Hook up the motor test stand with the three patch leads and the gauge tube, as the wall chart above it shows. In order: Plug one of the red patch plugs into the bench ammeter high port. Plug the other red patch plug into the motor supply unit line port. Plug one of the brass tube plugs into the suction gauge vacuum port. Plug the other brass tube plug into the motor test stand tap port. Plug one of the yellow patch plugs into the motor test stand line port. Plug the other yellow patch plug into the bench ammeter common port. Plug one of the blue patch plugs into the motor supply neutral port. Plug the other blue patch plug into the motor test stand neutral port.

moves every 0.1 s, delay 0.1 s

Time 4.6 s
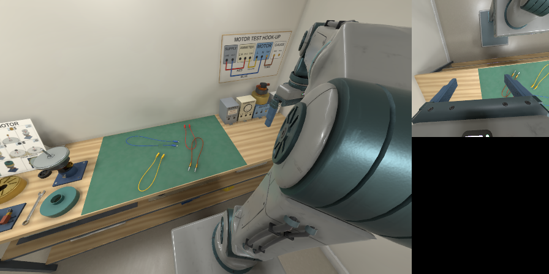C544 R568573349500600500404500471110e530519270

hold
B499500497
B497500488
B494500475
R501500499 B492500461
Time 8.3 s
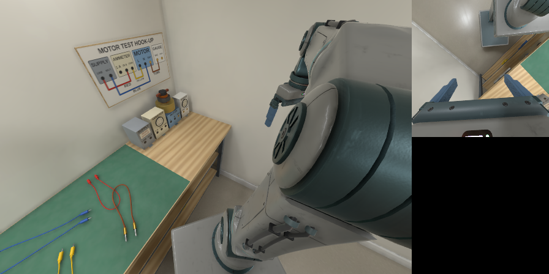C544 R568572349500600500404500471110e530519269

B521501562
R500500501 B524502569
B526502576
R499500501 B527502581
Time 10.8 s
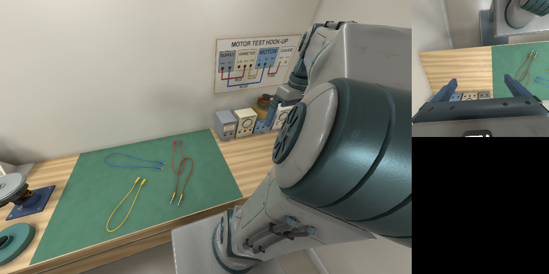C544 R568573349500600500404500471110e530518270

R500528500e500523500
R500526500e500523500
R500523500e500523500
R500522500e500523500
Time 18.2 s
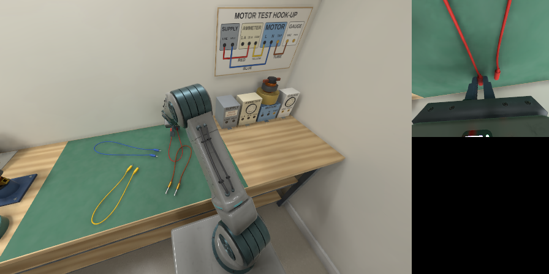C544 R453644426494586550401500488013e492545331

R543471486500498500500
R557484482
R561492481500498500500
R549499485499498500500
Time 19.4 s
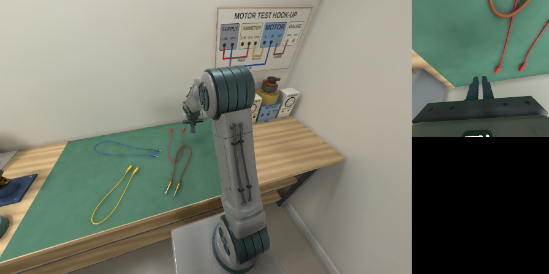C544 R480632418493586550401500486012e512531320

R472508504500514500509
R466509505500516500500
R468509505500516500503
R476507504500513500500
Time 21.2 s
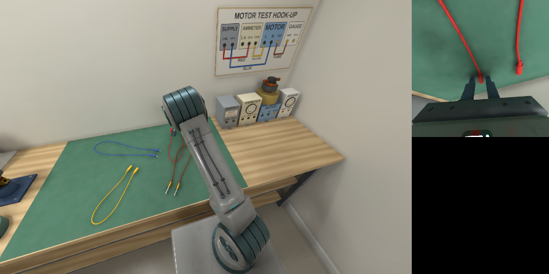C544 R464649428507586550401500515024e487547331

R500503501
R500502500500501499500
R500502500500501499476
R500502500500500500500
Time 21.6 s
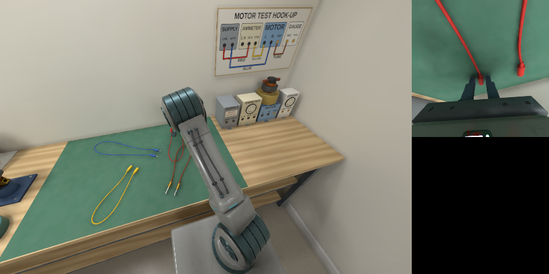C544 R464650428508586550401500516023e486548332

hold
hold
hold
hold
R502496500
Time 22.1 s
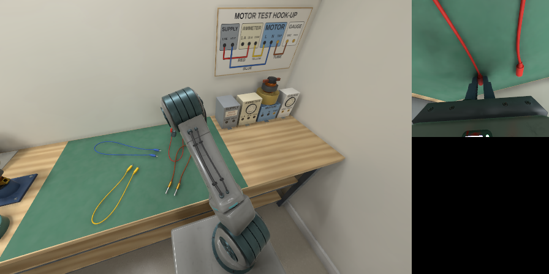C544 R464650428508586550401500516012e486548331

R502489500
R503474500
R507464497
R521461492500498500500
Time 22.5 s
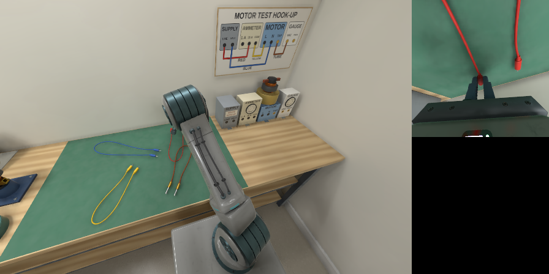C544 R465643428508586550401500516012e488546330

R536468487500496500500
R550480483500495500500
R556491480499495500500
R559498479499494500500
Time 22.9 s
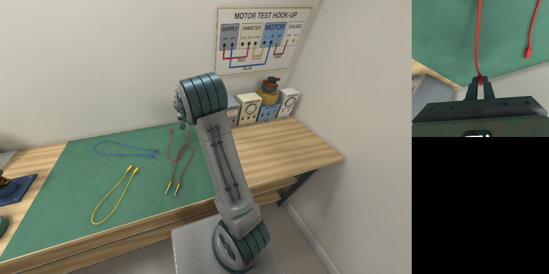C544 R480632423505586551401500510012e499536323

R559499479499494500500
R560498480499494500500
R559498482500494500500
R560498486500494500500
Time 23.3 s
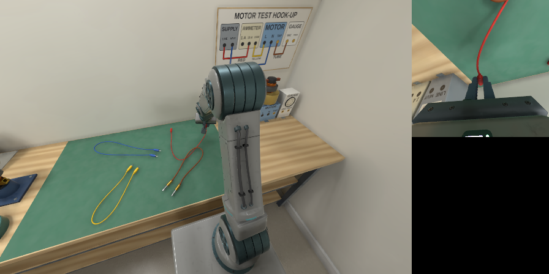C544 R504631415501586550400500502012e515528316

R559498489499494499500
R559498493499493499500
R559498496499493500500
R561498501500493500500
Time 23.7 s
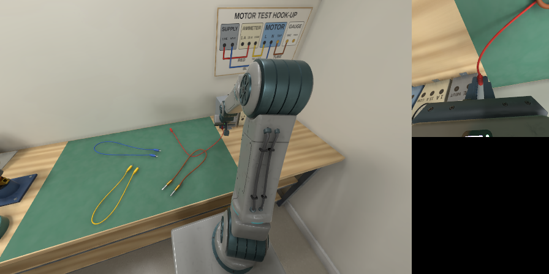C544 R527630411496586550400500493012e531526312

R562498505500493500500
R562498510500493500500
R562498514500493500500
R560498517500492500500
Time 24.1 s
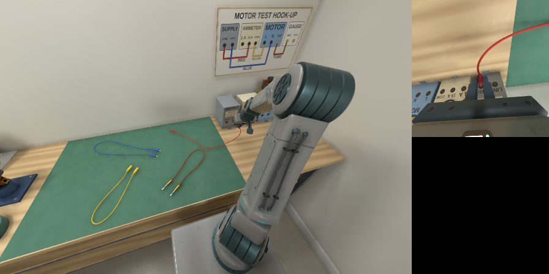C544 R552629414491586549401500483012e548528312

R558499518500492500500
R551504520500494500500
R541511523500495499500
R523518524
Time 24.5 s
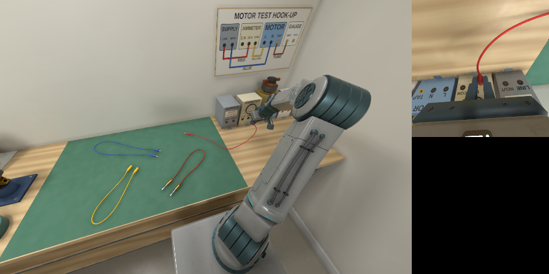C544 R573630422486587548404499473012e564536316

R507521522
R497518516
R496512511
R499506505
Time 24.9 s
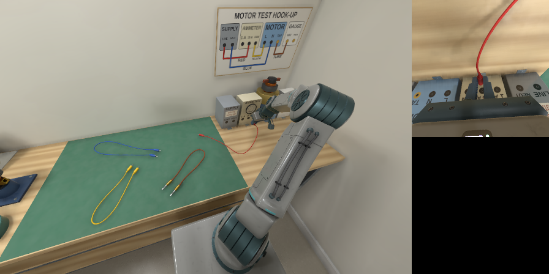C544 R577637429486587548404500472012e570544324

hold
hold
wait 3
R500500500500499500500
hold
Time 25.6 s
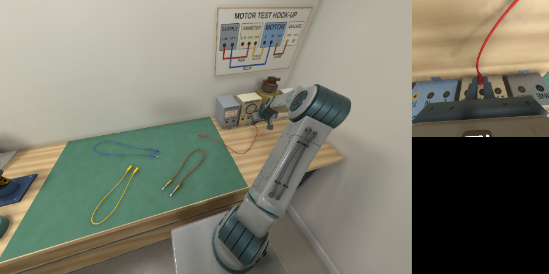C544 R577638430486587548404500472012e570545326

R500500500
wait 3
R499499502
R498499504
R498499506
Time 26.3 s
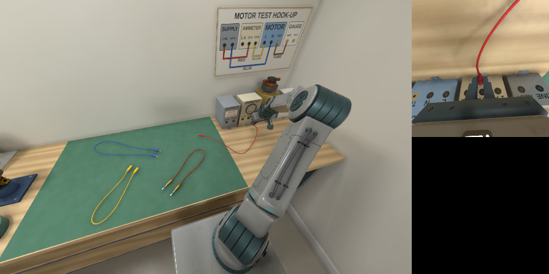C544 R577638430486587548404500471012e570545326

R498499506
R498498505
R498498505
R498498505500499500500
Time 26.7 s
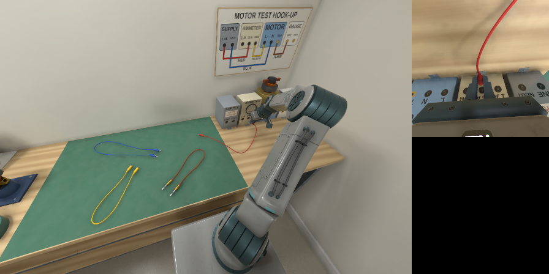C544 R576638433486587548404500471012e569546328

R498499505
R498499505
R499499505
R499499506
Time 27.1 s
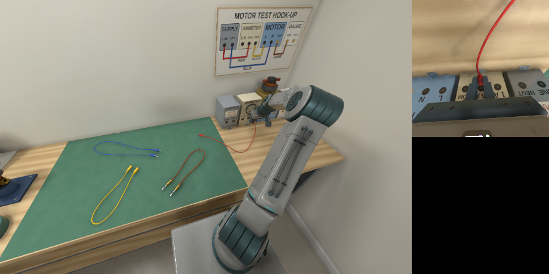C544 R575637435485587548405500470012e569547329

R498500506
R498500506
R498500505
R499500505
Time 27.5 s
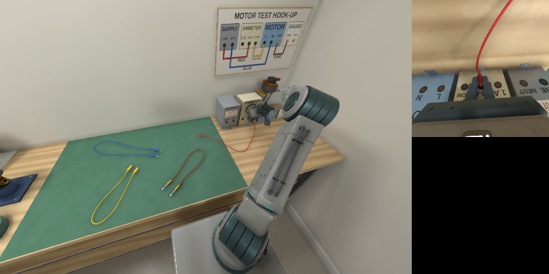C544 R574637437485587547405500470012e569548331

R499500507
R498500508
R498500508
R498500508
